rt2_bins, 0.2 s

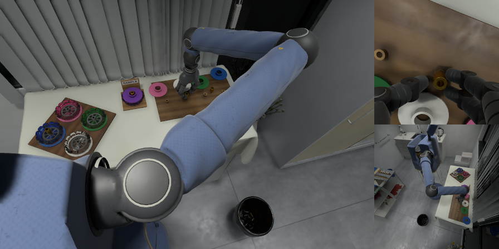R 708 -457 960, 0 0 -100, -38 92 0, 25, tips 0 -25 177, 15 23 178, -15 23 178. Base. Camera -48 -267 1908, 50 -14 -86, -16 -99 7

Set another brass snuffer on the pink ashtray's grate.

0 127 127 127 128 128 128 229 128 132 128 128 123 127 128 125 128 128 128 128
